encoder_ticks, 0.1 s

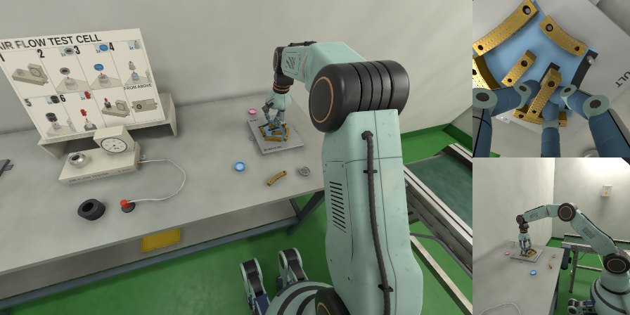R joints 10 33 65 2 70 -16, 585 -105 870, 0 -1 -100, 100 10 0, 6, tips 0 -21 146, 4 2 146, -6 3 146. Torso joints 122. Base. Head -14 52. Camera 62 192 1364, 60 -15 -79, -24 -97 0
2163,2424,2792,2068,2843,1864,6,0,-21,146,4,2,146,-6,3,146,122,0,0,2048,1889,2640

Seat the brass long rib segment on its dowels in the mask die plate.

2163,2427,2796,2069,2836,1864,8,0,-8,140,-13,-7,134,10,-6,134,122,0,0,2048,1887,2638
